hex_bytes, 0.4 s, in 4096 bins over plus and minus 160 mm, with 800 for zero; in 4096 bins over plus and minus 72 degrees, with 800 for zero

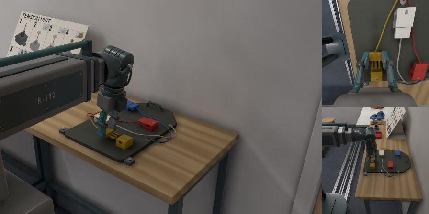R -144 510 904, -16 98 11, 58 0 82, 33. Camera 556, 2 43 90, 100 -4 0

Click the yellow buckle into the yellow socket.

7178077D98007F9800FFF
